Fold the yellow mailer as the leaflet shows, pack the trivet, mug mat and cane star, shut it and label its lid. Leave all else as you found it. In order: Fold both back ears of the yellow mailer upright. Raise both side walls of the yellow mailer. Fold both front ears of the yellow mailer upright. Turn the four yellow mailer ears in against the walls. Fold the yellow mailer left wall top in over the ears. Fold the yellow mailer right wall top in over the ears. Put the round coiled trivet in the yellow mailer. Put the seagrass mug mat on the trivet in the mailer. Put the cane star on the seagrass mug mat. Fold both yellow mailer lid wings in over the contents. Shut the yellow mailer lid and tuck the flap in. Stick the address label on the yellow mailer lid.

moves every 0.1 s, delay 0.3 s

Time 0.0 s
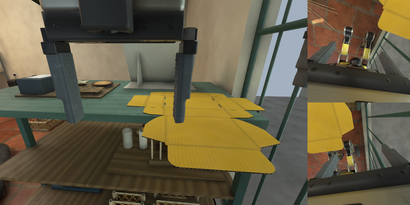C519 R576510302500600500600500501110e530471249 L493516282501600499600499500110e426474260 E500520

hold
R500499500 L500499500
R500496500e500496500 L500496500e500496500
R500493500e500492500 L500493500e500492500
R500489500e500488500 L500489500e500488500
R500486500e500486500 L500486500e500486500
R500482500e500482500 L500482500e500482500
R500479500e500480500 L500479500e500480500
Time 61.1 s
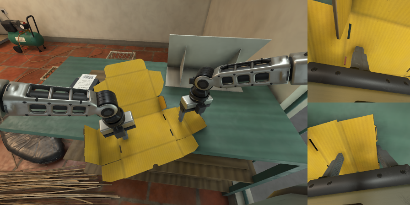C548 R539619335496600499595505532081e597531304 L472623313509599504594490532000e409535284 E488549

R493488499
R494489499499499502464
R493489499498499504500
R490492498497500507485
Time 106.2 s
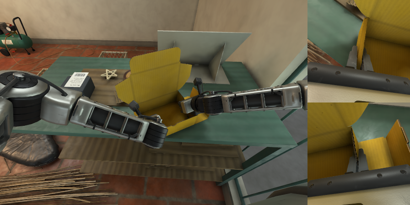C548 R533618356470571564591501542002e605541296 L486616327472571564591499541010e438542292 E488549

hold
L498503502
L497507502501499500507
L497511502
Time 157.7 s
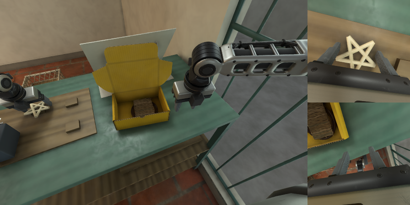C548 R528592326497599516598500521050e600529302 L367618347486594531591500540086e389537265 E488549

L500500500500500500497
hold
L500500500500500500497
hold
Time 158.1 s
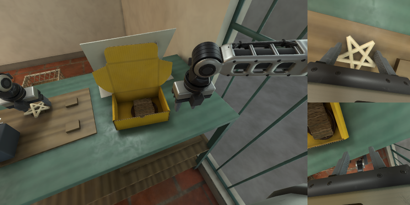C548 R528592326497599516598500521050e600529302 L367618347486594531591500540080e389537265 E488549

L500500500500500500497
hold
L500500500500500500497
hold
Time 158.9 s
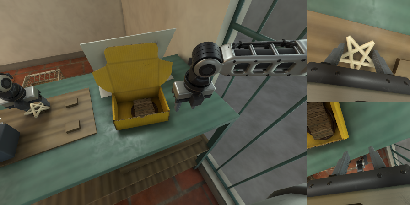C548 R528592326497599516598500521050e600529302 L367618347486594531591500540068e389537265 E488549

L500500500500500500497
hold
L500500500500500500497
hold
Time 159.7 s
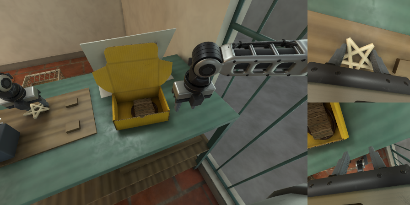C548 R528592326497599516598500521050e600529302 L367618347486594531591500540059e389537265 E488549

hold
L500497500
L500490500
L499471500e493481494
L501454500500501500500e490472490
L507447498500502500500e489469489
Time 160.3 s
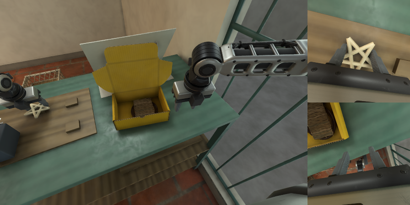C548 R528592326497599516598500521050e600529302 L368617347486594531591500540059e388536265 E488549

L516452496500502500500
L532469494500503500500
L546488491
L553497490499503500500
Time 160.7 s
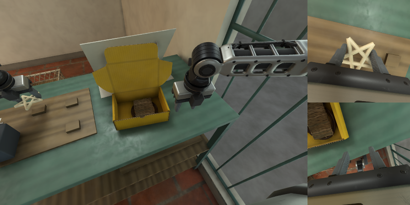C548 R528593326497599516598500521050e600529302 L369599347487594532592500539059e384524260 E488549

L555499489500503499500e501491501
L556500489500503499500
L556501490
L555501492500502500500
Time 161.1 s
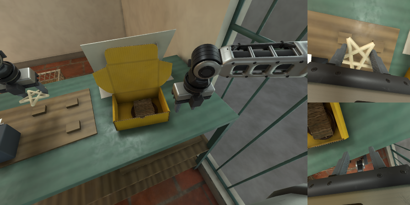C548 R528593326497599516598500521050e600529302 L389593343488594532594501535059e382520258 E488549

L555501494500503500500
L556501497500503500500e516496521
L556501500499503499500e522496527
L555501505e526497529
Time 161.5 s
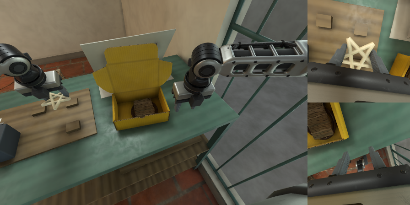C548 R528592326497599516598500521050e600529302 L413593339489594533595500532059e386518263 E488549

L555501508500502500500e530501530
L555502509500503500500e533502529
L556501509500503499500e535501527
L555501509500503500500
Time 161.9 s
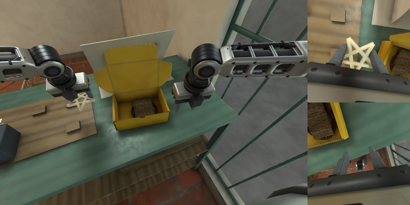C548 R528593326497599516598500521050e600529302 L436594340490594532596500528059e397518275 E488549

L555502509500503500500
L555503510
L554504511501501500500e546507519
L554506511e549506516
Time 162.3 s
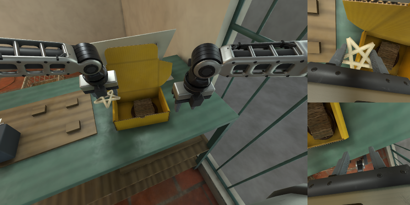C548 R528593326497599516598500521050e600529302 L460594344491594533597500524059e413519286 E488549

L551506511
L532504507
L511501502
hold
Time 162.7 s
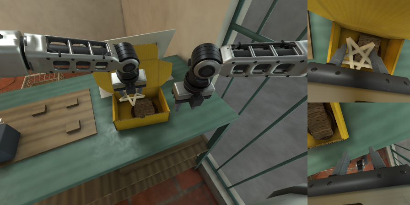C548 R528592326497599516598500521050e600529302 L483596349492594533597500523059e433522293 E488549

hold
hold
hold
L499518501500500500490
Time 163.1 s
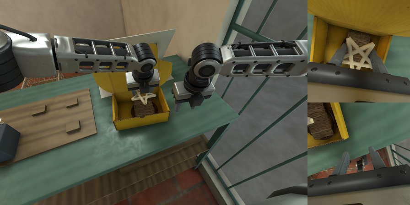C548 R528592326497599516598500521050e601529302 L489597350492594533597500523059e436523293 E488549

L500535501500500500490
L500543500500501500490
L500538500
L500530499e507515499
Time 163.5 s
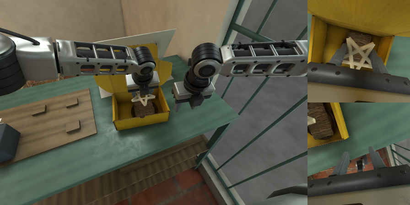C548 R528592326497599516598500521050e600529302 L489604350492594533597500523059e437528294 E488549

L501520500500500500520
L500510500
hold
hold
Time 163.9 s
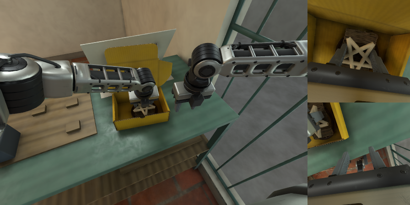C548 R528593326497599516598500521050e600529302 L489618350492594533597500522070e440536293 E488549

hold
hold
R499491511500489500500 L500471500
R498481522500478501500 L498444500500501500472
R497477527500474501500e501495500 L490438498499508500500e474461498
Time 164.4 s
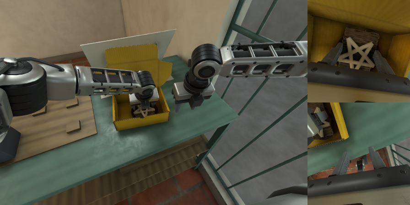C548 R528593326497599516598500521050e600529302 L489618350492594533598500522078e440536293 E488549

R497478527500473501500e498492502 L479450494498516501500e464467493
R497479526500473501500e496490504 L468460492497524501500e454473487
R498478526501473501500 L461468490497529501500e448480481
R498478526500473501500 L458470489497532501500e450485478
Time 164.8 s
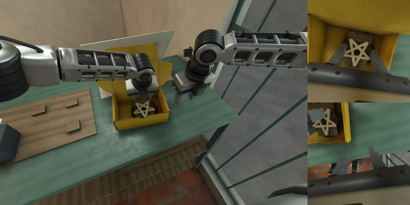C548 R527586335491599514587501549050e600527302 L486598349495594533599501514050e429523292 E488549

R498478526500473500500 L458471488496532501500e454487475
R497480526501473500500 L457472488496532502500
R496482526501473501500 L457472488496532502500
R494487527500473501500 L459473490496532501500
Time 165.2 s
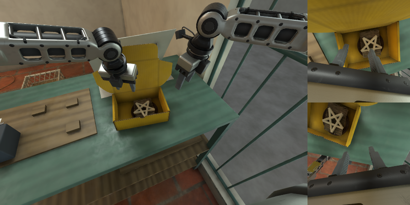C548 R527576346484598509561503579050e597523305 L470584345507595530596502472050e409515283 E488549

R493492528500473501500 L461476495496532501500
R491498529500474501500 L469484507497532502500
R490502530501474501500 L478492520497532502500
R489505528501476500500 L488500530497529502500
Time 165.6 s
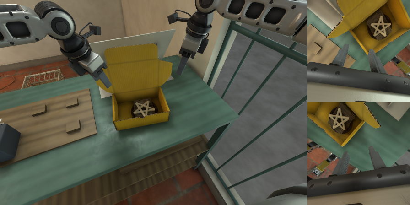C548 R524569357481598502525503597050e588522310 L452572340517597519573501431050e396514274 E488549

R490506525501479500500 L494504536497526502500
R492505519501483500500 L498506531498521501500
R496502510501491500500 L500504517500511501500
L500501505501503501500
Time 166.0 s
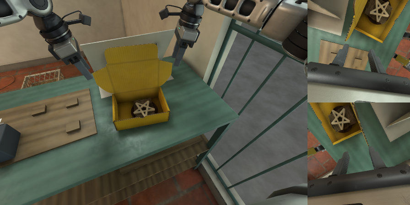C548 R520570369480598495489503599050e572523315 L443569349521598506536498407050e406517281 E488549

hold
R501500500500500500500
hold
hold
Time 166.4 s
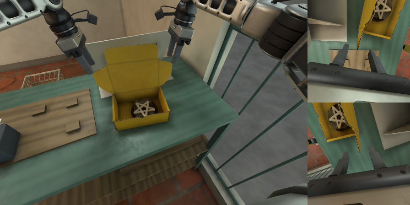C548 R518570373480598493477502597050e568523316 L443570356521598502522497403050e412518285 E488549

hold
hold
R499500500
hold
hold
